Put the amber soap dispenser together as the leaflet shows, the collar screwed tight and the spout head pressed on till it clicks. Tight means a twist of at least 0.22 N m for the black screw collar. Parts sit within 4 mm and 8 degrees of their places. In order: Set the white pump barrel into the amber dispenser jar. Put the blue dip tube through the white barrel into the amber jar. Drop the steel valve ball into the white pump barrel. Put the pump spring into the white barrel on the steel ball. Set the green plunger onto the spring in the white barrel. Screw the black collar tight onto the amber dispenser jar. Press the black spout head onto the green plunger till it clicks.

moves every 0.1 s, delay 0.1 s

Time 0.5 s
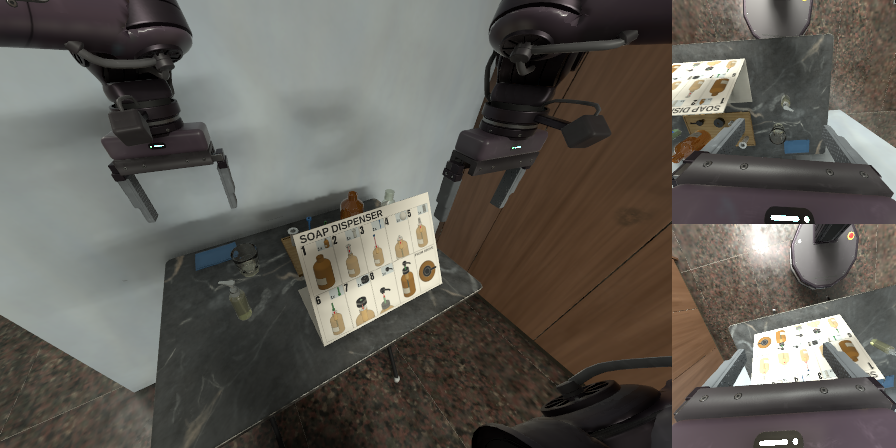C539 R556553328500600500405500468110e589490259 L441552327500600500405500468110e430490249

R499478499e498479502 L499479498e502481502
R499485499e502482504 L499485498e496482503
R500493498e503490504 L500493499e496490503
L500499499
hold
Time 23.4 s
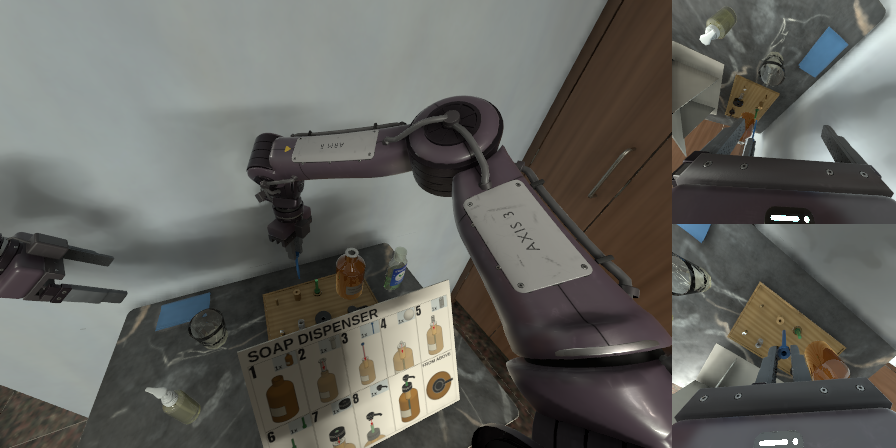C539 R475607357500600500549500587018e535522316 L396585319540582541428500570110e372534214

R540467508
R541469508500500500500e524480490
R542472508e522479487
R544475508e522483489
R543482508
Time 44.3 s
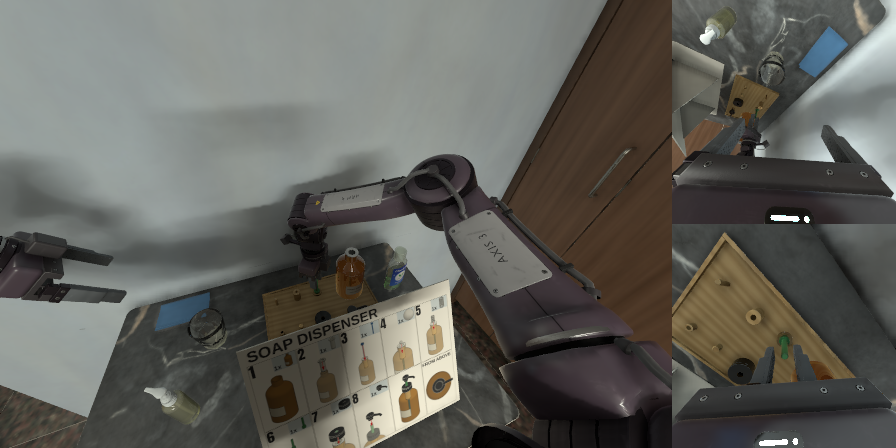C539 R485645361500600500533500594027e541541322 L396585319540582541428500570110e372534214

hold
hold
hold
hold
hold
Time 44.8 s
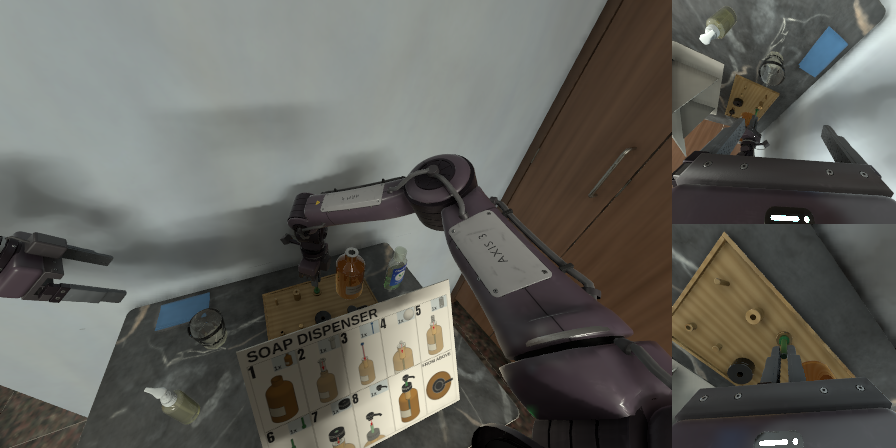C539 R485645361500600500533500594009e541541322 L396585319540582541428500570110e372534214

R501499499500500500497
R501499500500500500505
hold
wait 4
R501487499
R501473499
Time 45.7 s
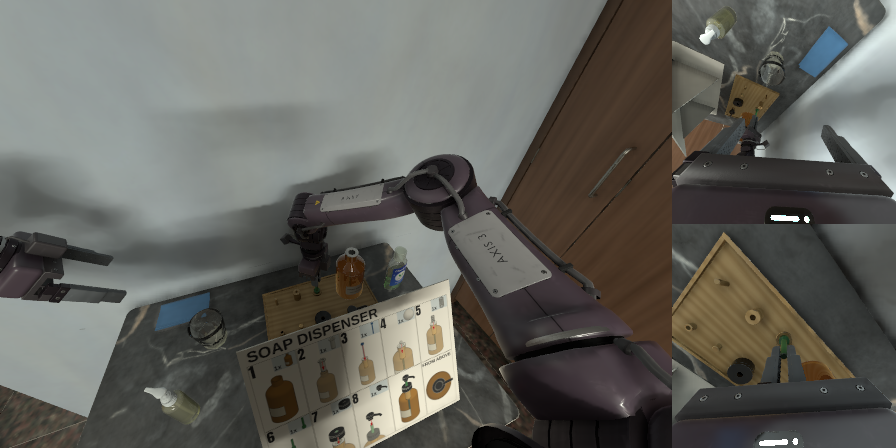C539 R485645361500600500533500595009e541541322 L396585319540582541428500570110e372534214

R502460499
R505454499
R507451500
R510451501
R515454501
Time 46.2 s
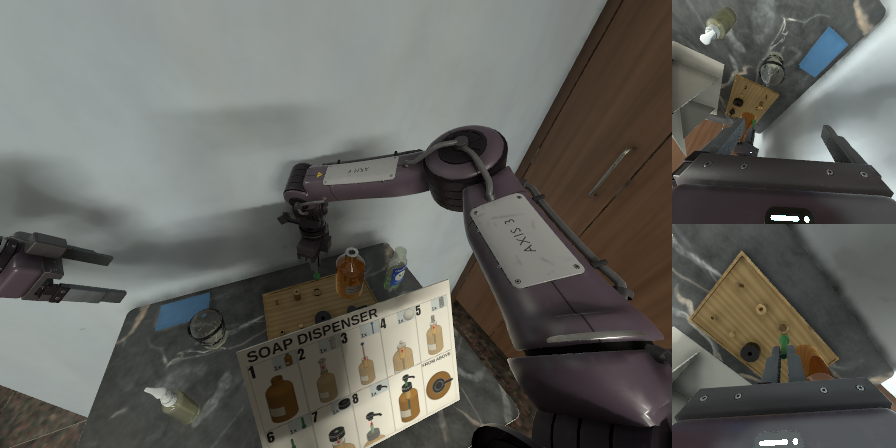C539 R486624361500600501533499594009e545530320 L396585319540582541428500570110e372534214

R520456502
R527459503
R533464503
R538475504
R539486505
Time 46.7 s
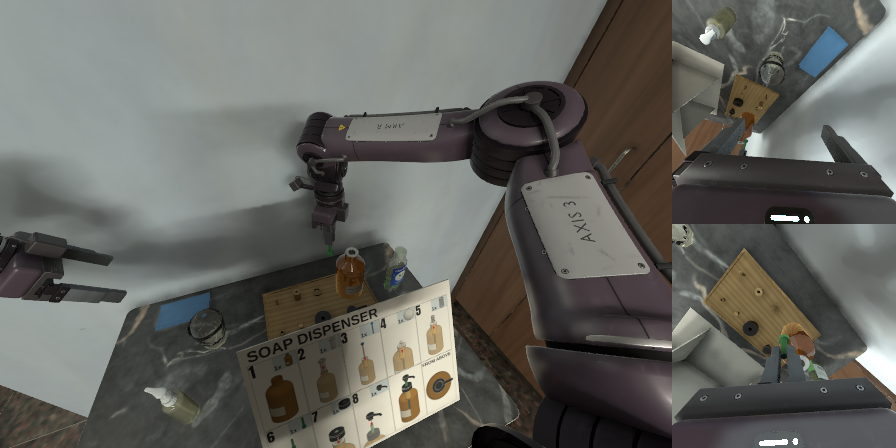C539 R498601363500600501533499595009e556518315 L396585319540582541428500570110e372534214

R531499504
R520507502
R510507500
hold
hold
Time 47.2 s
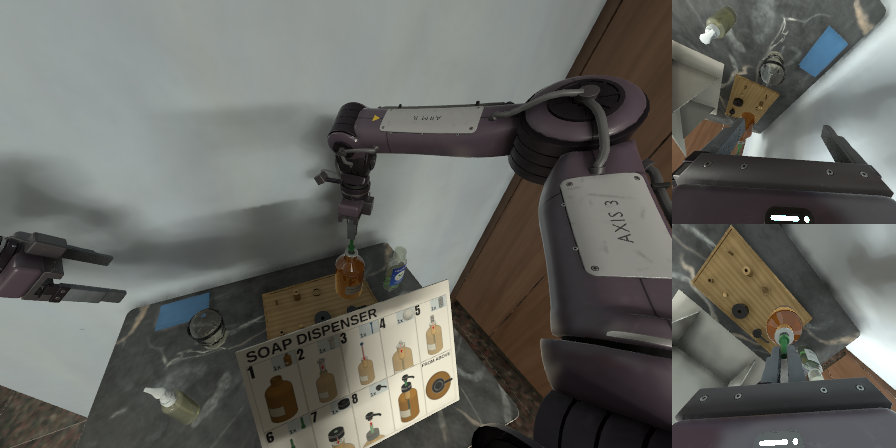C539 R511600365500600500533500595009e565517313 L395585319540582541428500570110e372534214

hold
R501504499
R501508500
R501509500
R501508499
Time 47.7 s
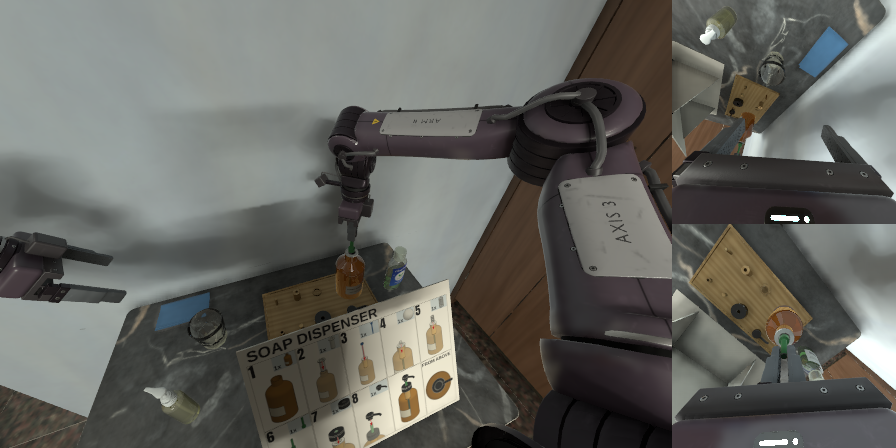C539 R511602365500600500533500595009e565518314 L396585319540582541428500570110e372534214

R501510499e497503502
R501511499
R501507498
hold
hold
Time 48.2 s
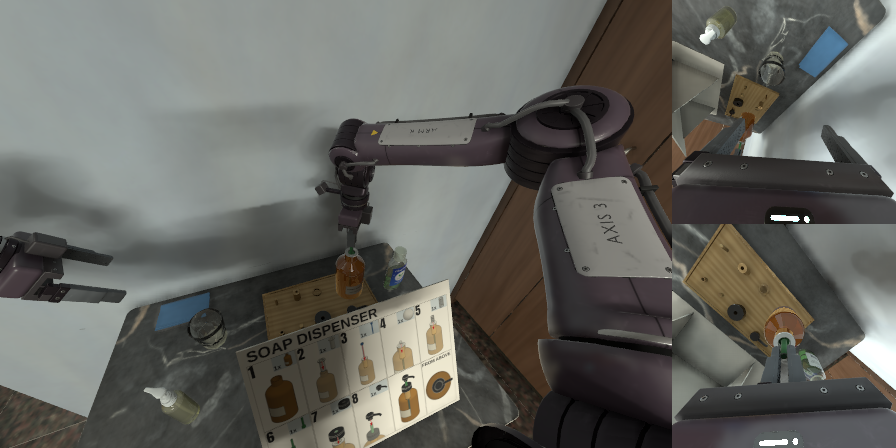C539 R511607365500600500533500595009e565520315 L396585319540582541428500570110e372534214

hold
R501500499500500500517
hold
hold
hold
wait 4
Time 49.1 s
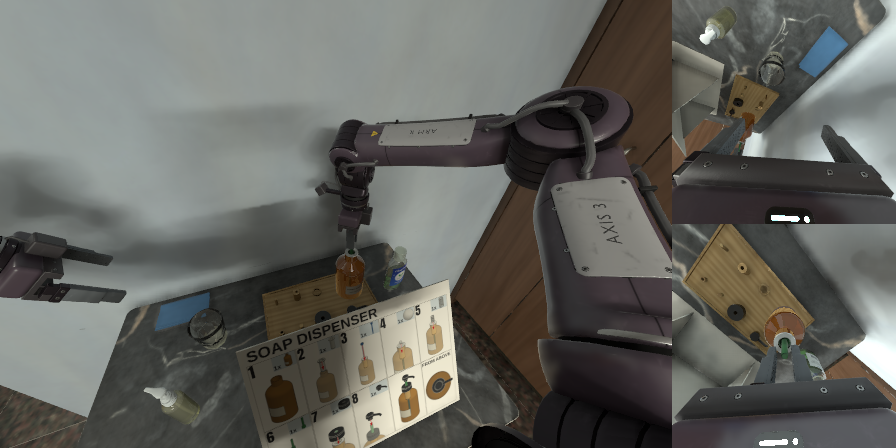C539 R511607365500600500533500595026e565520315 L396585319540582541428500570110e372534214

hold
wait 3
R501485499 L513499504501501499500
R500472497500500501504 L526499510502503497500
R496471492 L538499515504506496500
R492481485500500500509e493487494 L545498518506508494500e501498516
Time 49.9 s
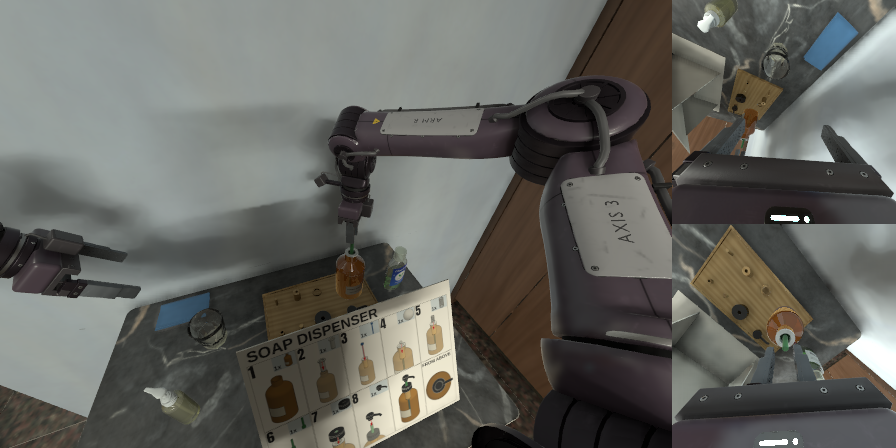C539 R511599364500600500533500594026e566517313 L403585322544580541431501572110e372534216

R486499478 L548498519508510492500e502499518
R482517472500500500508 L548499519508511490500e501502519
R480531470 L548499519508512489500e501505522
R481539472500500500508 L549498519508512488500e503506526
R484543474 L549498518508512488500
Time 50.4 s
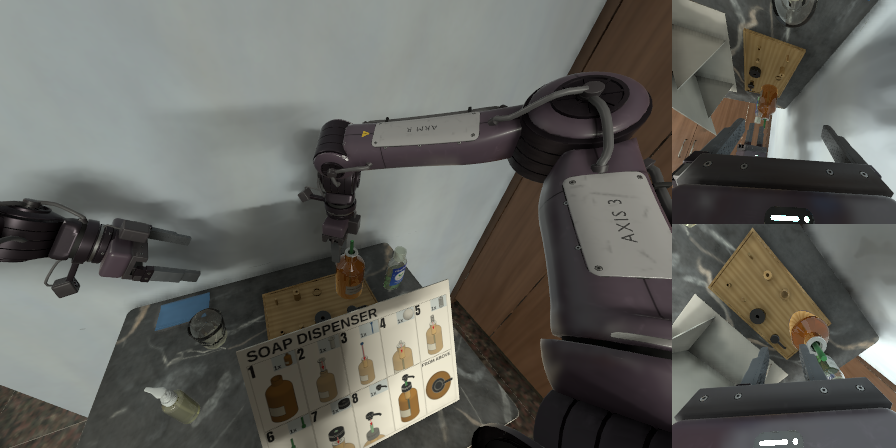C539 R501606351500600500533500594050e565516313 L429584333565565540447501585110e373534225

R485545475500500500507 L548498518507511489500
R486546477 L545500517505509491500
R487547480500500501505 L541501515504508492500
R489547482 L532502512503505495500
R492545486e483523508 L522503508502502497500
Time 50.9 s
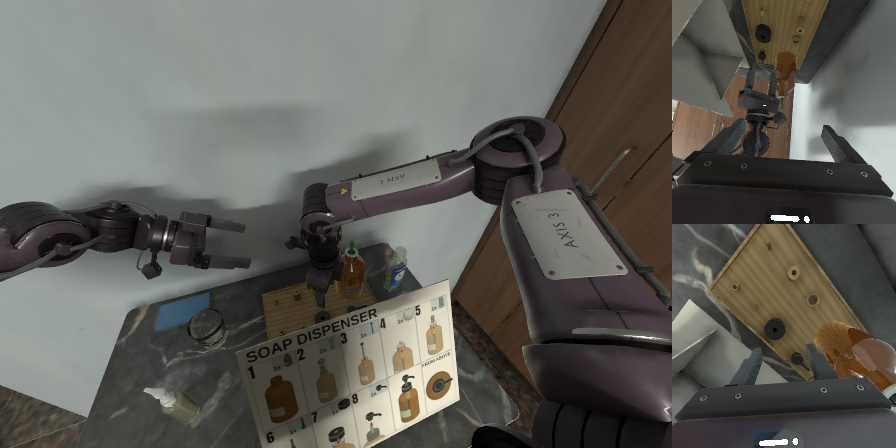C539 R493632339500600500533500594063e558528319 L453585342581549532463501593110e376539241

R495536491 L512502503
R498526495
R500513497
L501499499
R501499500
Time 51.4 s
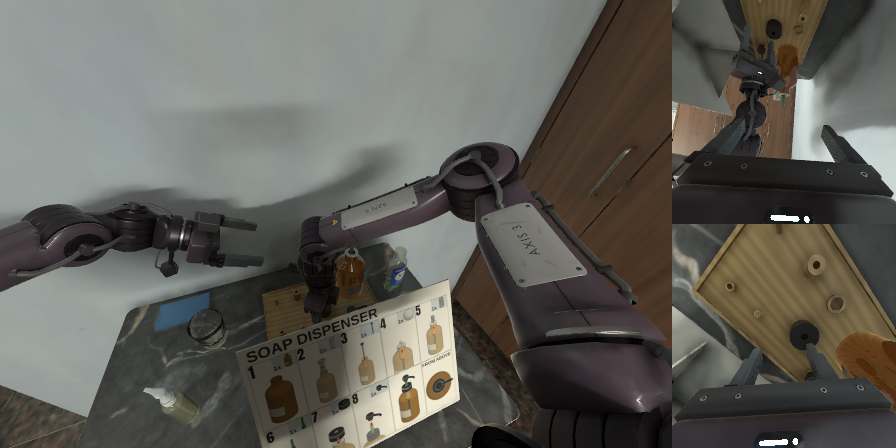C539 R491647335500600500533500594063e553537322 L457585343582547532464500593110e377541245

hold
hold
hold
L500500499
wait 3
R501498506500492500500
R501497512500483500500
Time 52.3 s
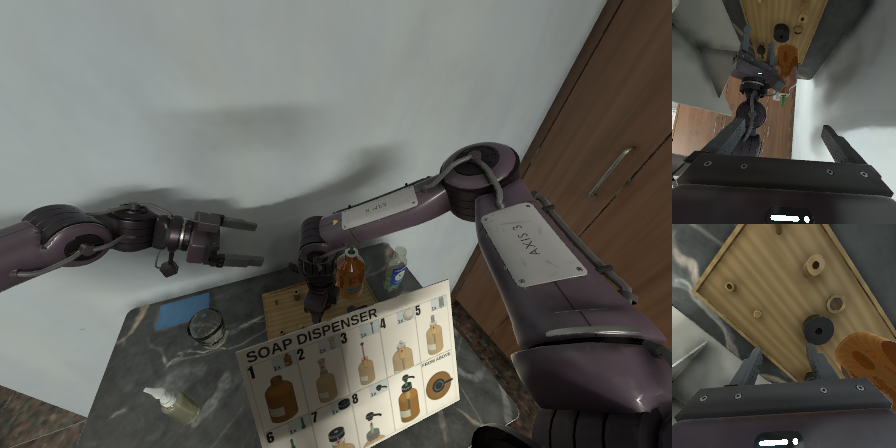C539 R491647336500600500533500594063e553537322 L457586344582547532464500593110e377541245

R501496515500476500500e497503501
R500497515500471500500
R501498514500470500500e495501500
R501498513500469500500e496502500
R501498513500471500500e495501500
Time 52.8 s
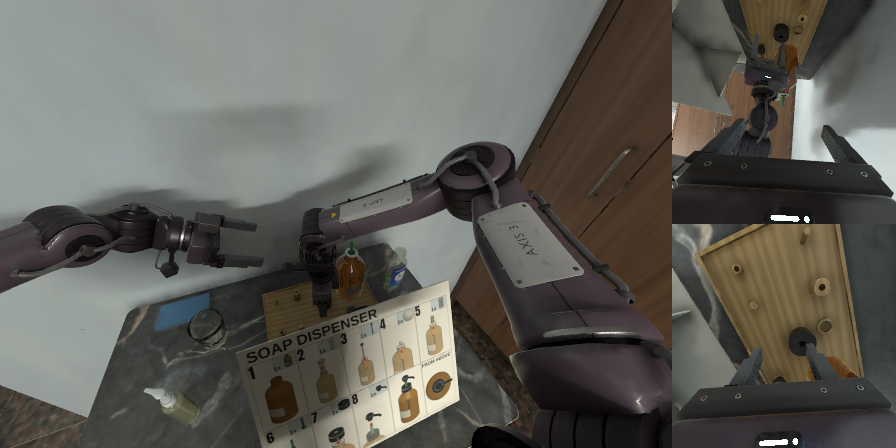C539 R491646343500600500488500599063e551537322 L457586344582547532464500593110e377541245

R501499513500474500500e494504501
R501502511500480500500e496509502
R501505508500487500500
R501504504500493500500
hold
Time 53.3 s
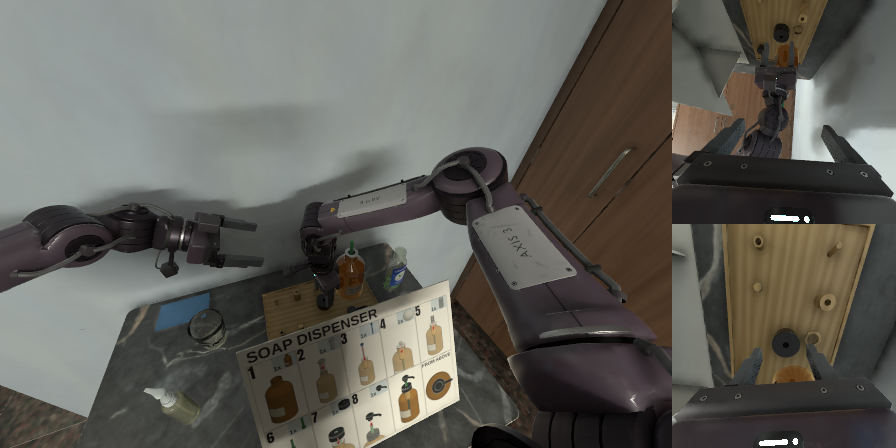C539 R491647350500600500448500585063e550539323 L457586344582547532464500593110e377541245

hold
hold
R501508499
R501517499
R501520499
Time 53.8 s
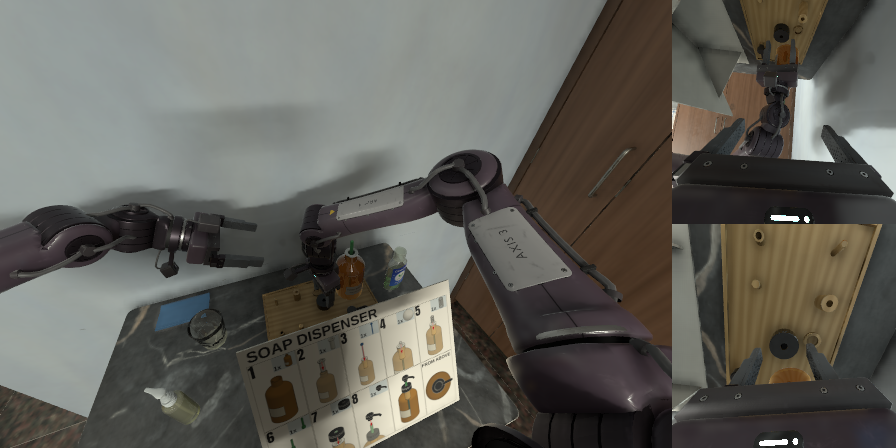C539 R491650350500600499446501584063e549540323 L457586344582547532464500593110e377541245

R500516499e498516502
R501509499
hold
R501499499
R501500499501500500479
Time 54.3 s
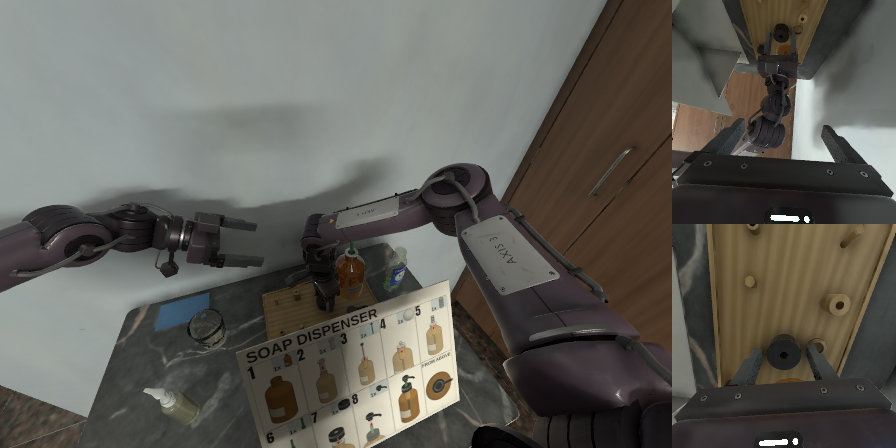C539 R491655350500600499446501584063e548545323 L457586343582547532464500593110e377541245

hold
hold
hold
hold
hold
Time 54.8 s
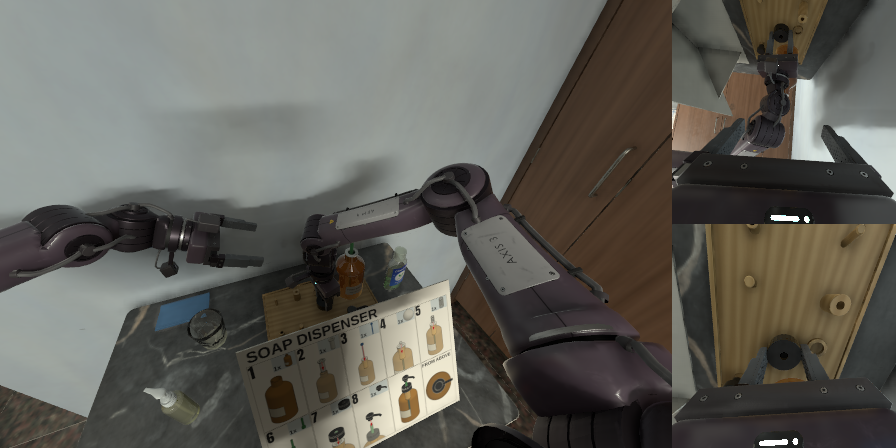C539 R491656350500600500446500584047e548545323 L457586343582547532464500593110e377541245

hold
R500499499500500501494
hold
R501499499
hold
R501496499
R501484499
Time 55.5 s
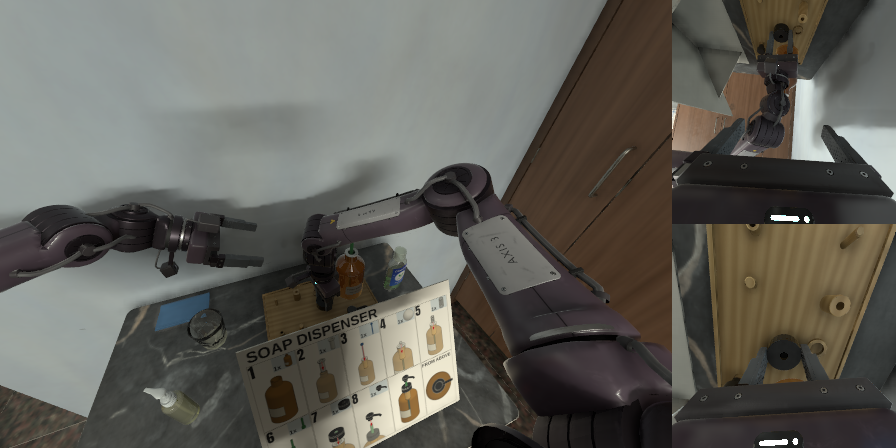C539 R491655350500600500446500584046e549545323 L457586343582547532464500593110e377541245

R501469499
R502456500500498500500
R503447501500497500500
R504444501499496499500
R506445502499495499500 L502501500
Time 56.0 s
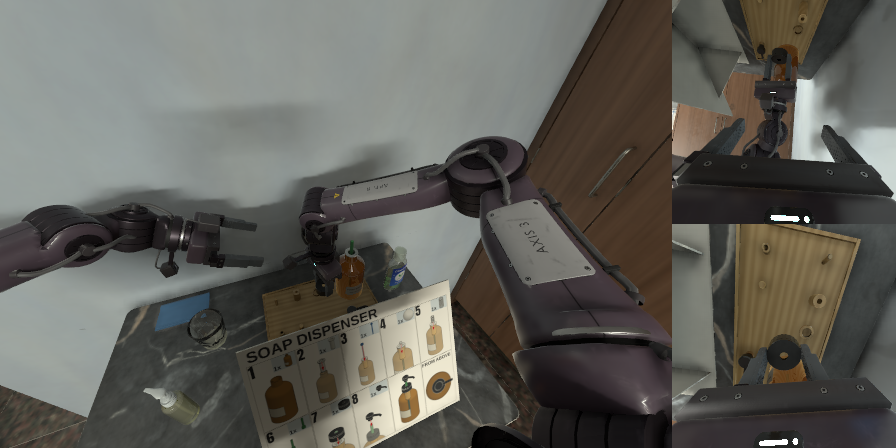C539 R492634351499600500443499582046e553535322 L457586343582547532464500593110e377541245

R509446505500494500500 L509509503
R512447507500493500500 L517519506e508504517
R517449511500493500500 L525527509
R522453515500494500500e504472486 L529531510
R529464519499495500500e503474486 L530533510500500500500
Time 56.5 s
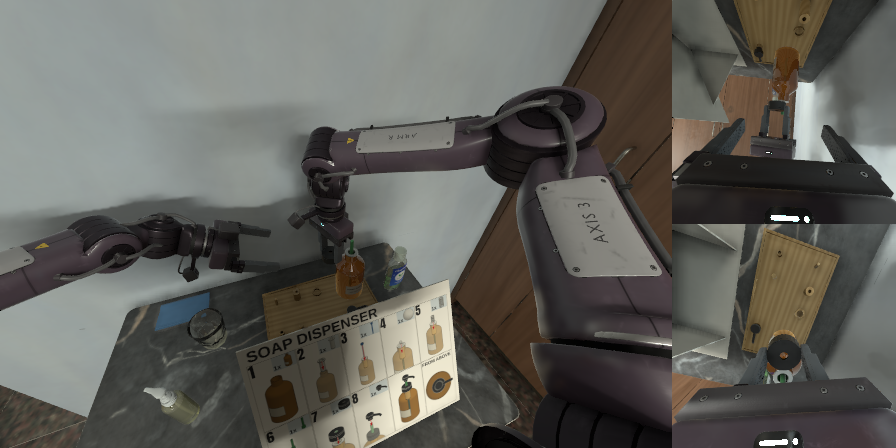C539 R498605355499600500434499575046e559520316 L465595347582547532464500593110e380543251

R532476521500496499500 L529532510
R527494518500497499500 L530532511
R519507512 L530531511
R510508505 L530531511
R503503500 L530531511
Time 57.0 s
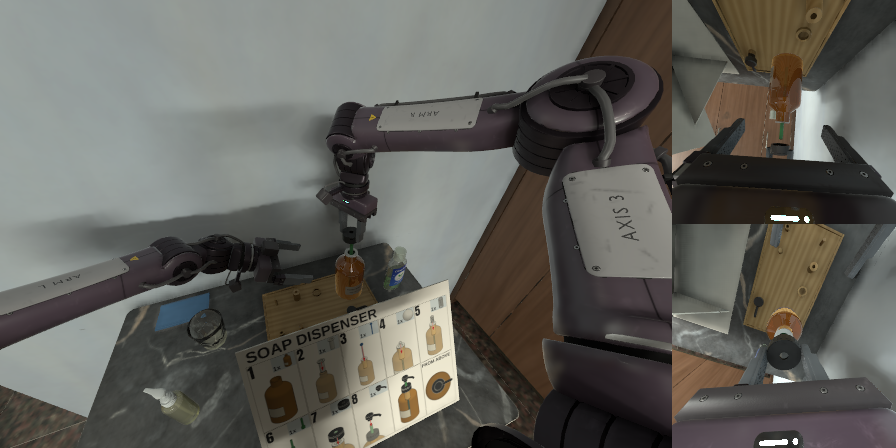C539 R511599364500600499430501571046e563513311 L481614353583547531464500593110e389552264

L531530510
L532529510
L533527511e533519522
L533525512
L534520513
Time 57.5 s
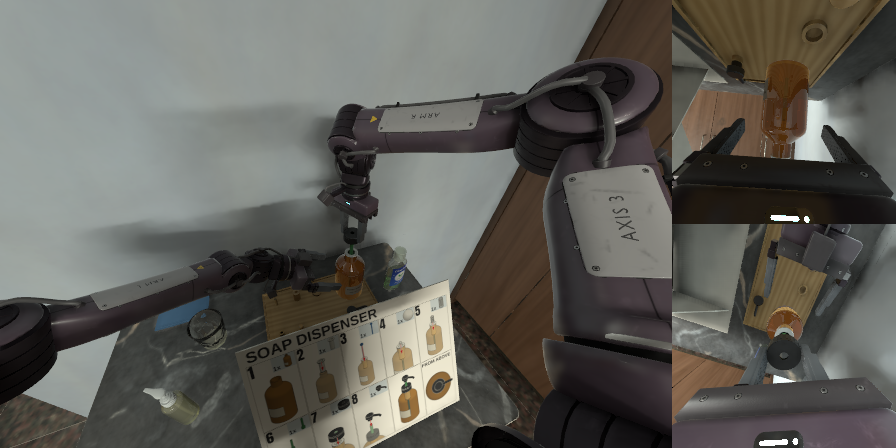C539 R511599364500600500430501571046e563513311 L499630360583547531465500593110e404563275

L535513513
L530506510
L522502507
L510500503
L502500499
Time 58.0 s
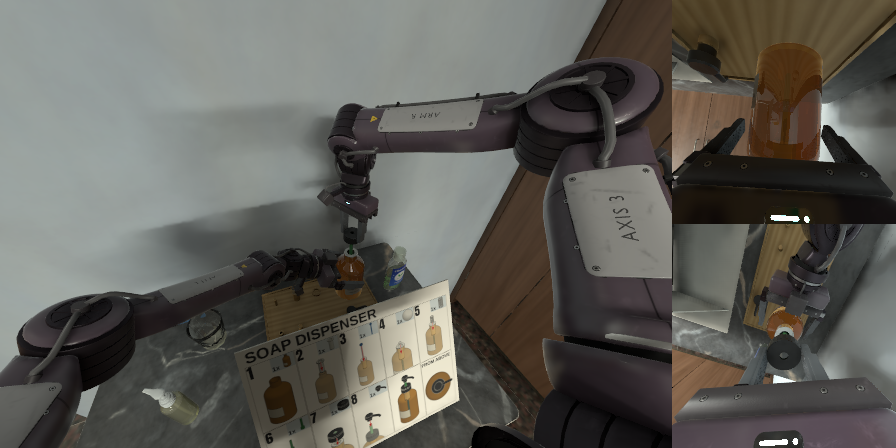C539 R511599364500600500430500571046e563513311 L515636366583547531464500593110e420570282

hold
L499499498500500500472
hold
hold
hold
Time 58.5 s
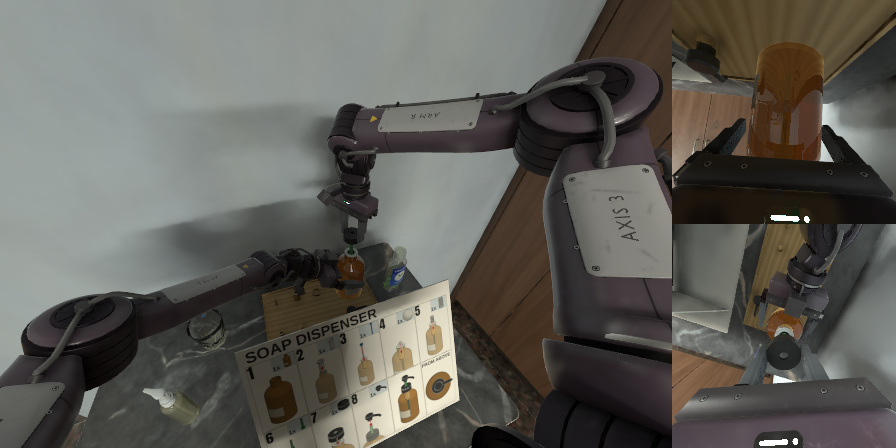C539 R511599364500600500430501571046e563513311 L515636366582547532464500593100e421571282

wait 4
L500498499500500500490
hold
R498498498
hold
hold
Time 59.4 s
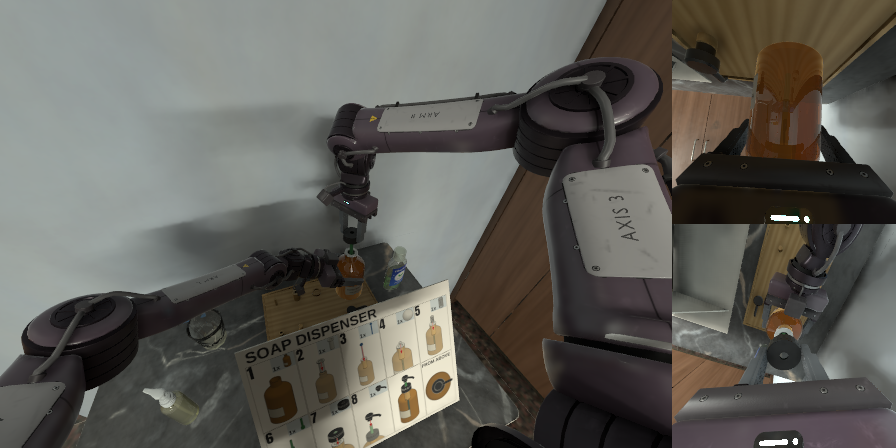C539 R511599364500600500430500571046e563513311 L515636366582547531464500593089e421571282

hold
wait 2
R500508498
R501516499
R501516499
R500512499501500501500
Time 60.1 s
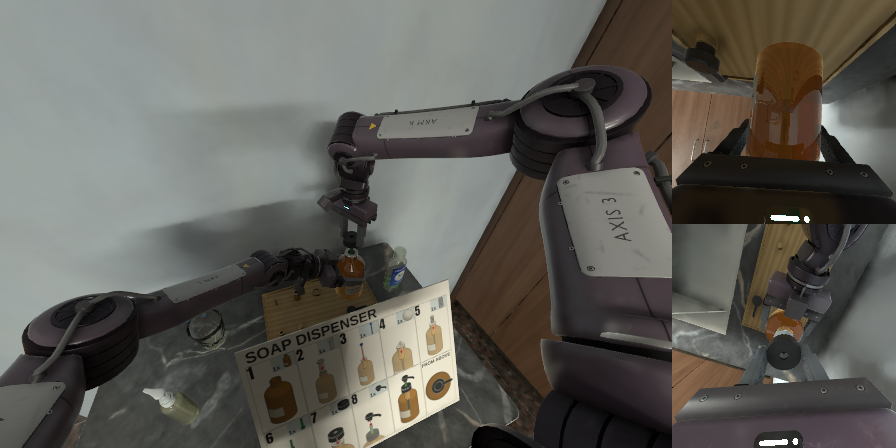C539 R511604364500600499430501571046e563515312 L515636366582547531464500593089e421571282

R500511498 L499499498
R499511498
R499514498
R499516499
R500514499
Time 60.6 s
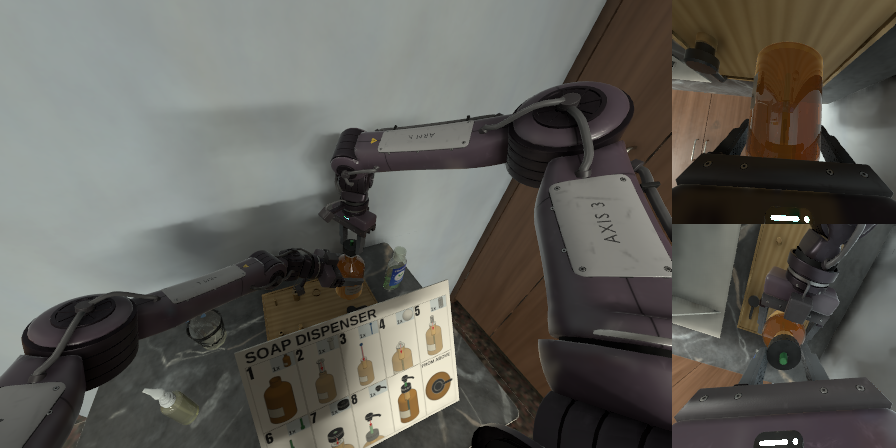C539 R511611364500600500429500571046e564519314 L515636366582547532464500593089e421571282

R500510498
R499505498
hold
hold
R500502499500514500500
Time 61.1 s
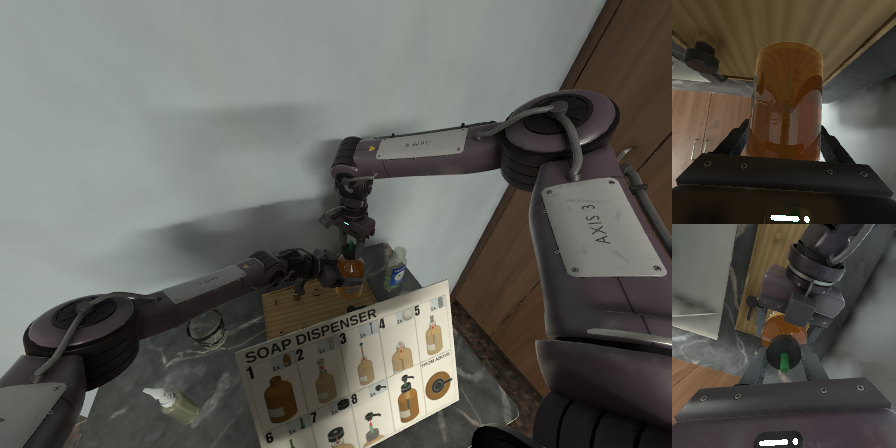C539 R511615365500600500429500571046e564521315 L515636366582547532464500593089e421571282

R500502499500529500500
R500502499500541500500
R500502499500549500500
R500502499500552500500
R500502499500552500500
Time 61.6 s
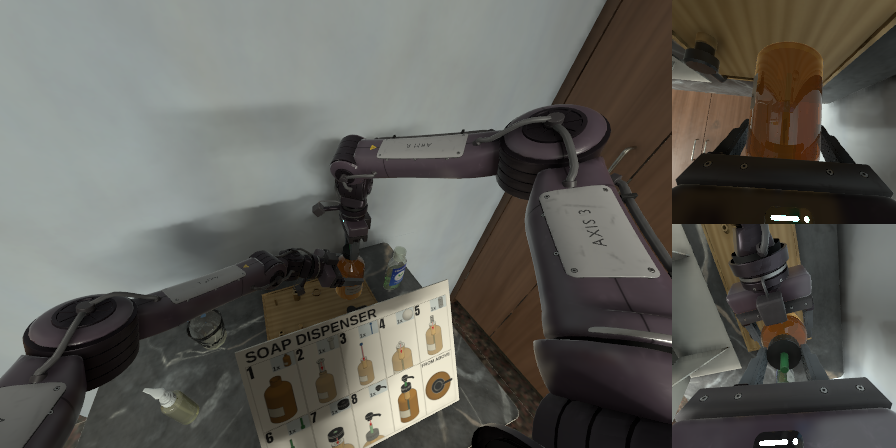C539 R511615365500600500489500599046e565524317 L515636366582547532464500593089e421571282

R500502499500553500500e501509503
R500502499500553500500e497502501
R500502499500552500500
R500502499500552500500e497503502
R500501499500552500500e497501501
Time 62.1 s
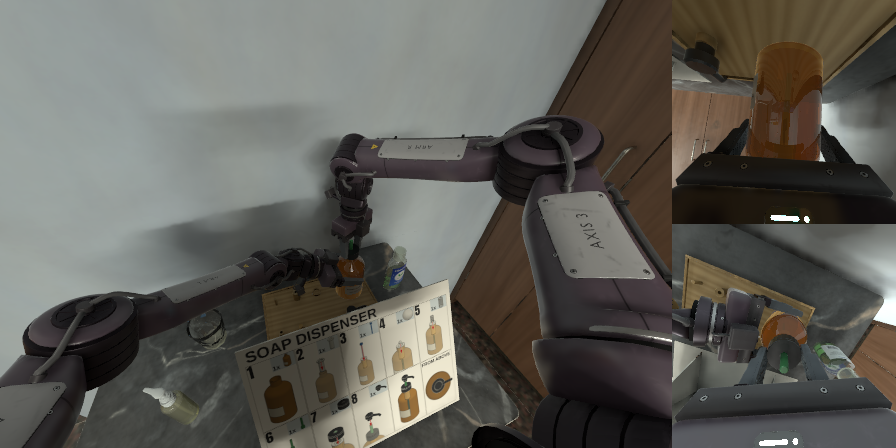C539 R511615365500600500576500564046e566527318 L515636366582547532464500593089e421571282

R500501498500552500500e496500501
R500501499500553500500e496501501
R500501499500553500500
R500501499500552500500e496502502
R500501499500552500500
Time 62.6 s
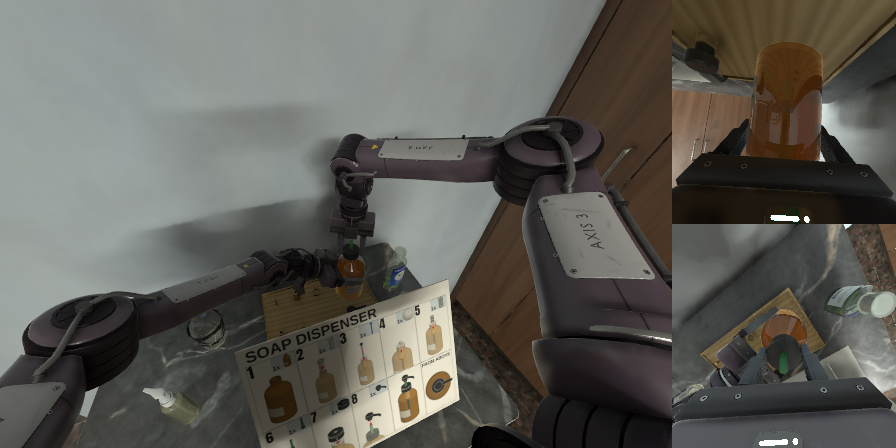C539 R511615364500600500596500472046e566528318 L515636366582547532464500593089e421571282

R500501498500552500500e495500501
R500501499500553500500
R500500499500553500500e496500501
R500500499500552500500
R500500499500552500500e495500501
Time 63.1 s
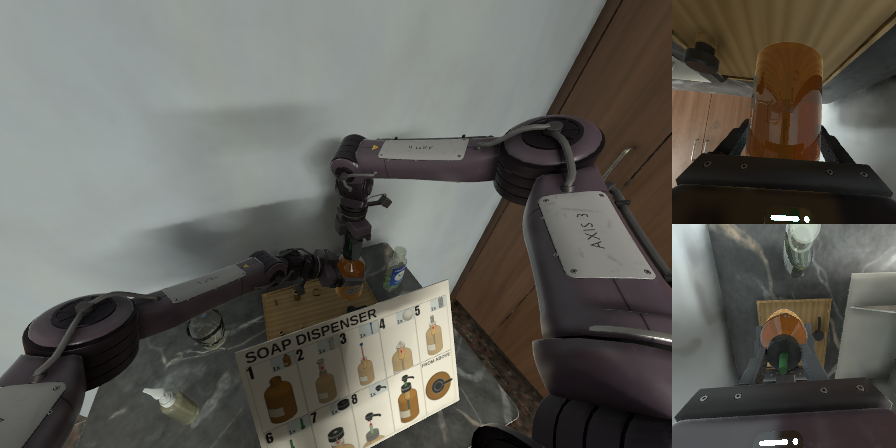C539 R511615364500600500530500405046e566527317 L515636366582547532464500593089e421571282

R500500499500553500500
R500500499500552500500e496500501
R500500499500552500500
R500500498500552500500e495499501
R500500499500552500500
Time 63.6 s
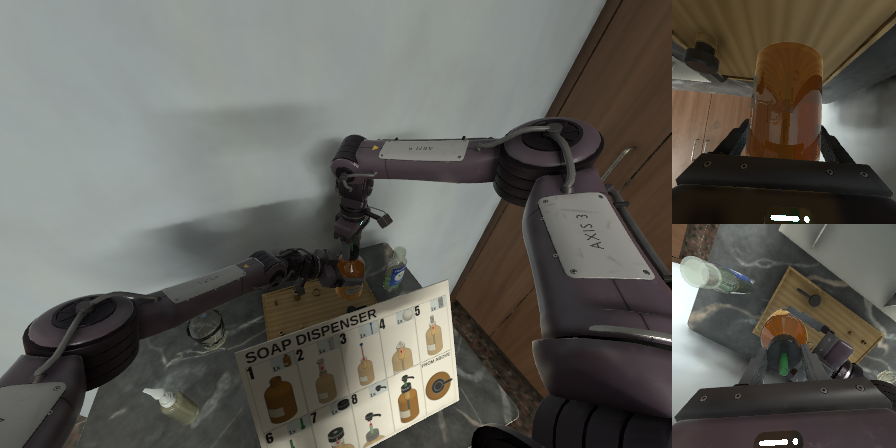C539 R511615364500600500437500423046e567528318 L515636366582547532464500593089e421571282

R500499499500552500500e496505503
R500499499500551500500
R500499499500544500500e495502502
R500499499500535500500
R500499498500520500500e495499501
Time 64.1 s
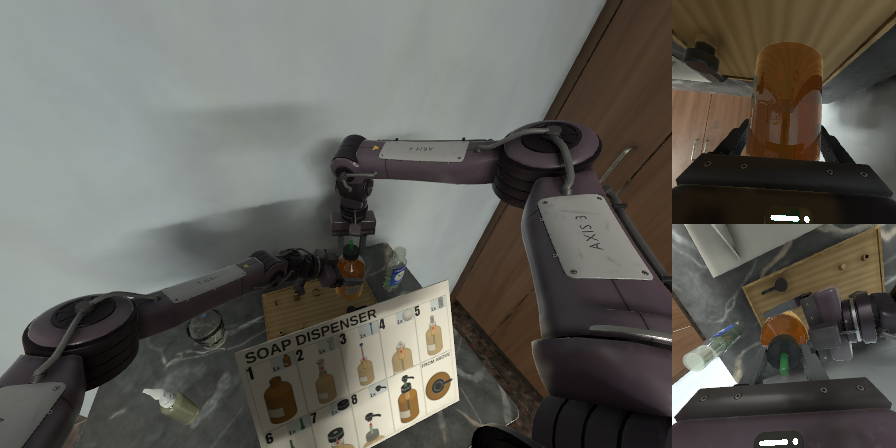C539 R511615364500600500400500501046e567529318 L515636366582547531464500593089e421571282

R500499498500507500500
hold
hold
R499499499500500500511
hold
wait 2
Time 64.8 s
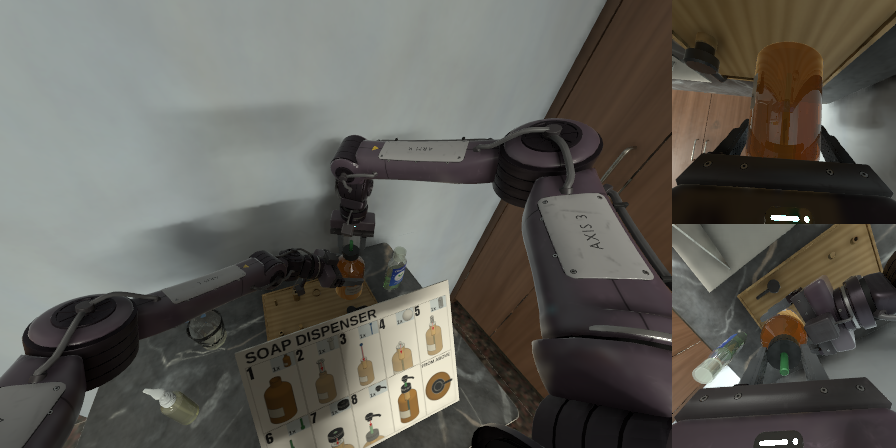C539 R511616364500600500401500513046e567528318 L515636366582547532464500593089e421571282

hold
R500499498
R500499498500497500500
R500499498500485500500
R499499498500471500500
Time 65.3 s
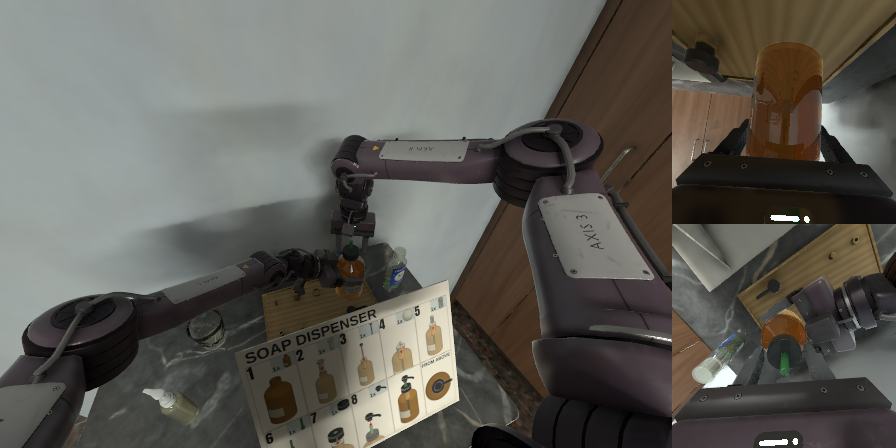C539 R511616364500600500401500512057e567528318 L515636366583547532464500593089e421571282

R499499498500458500500
R499499498500450500500e491491498
R500499499501447500500
R500498499501447500500
R500499498500447500500
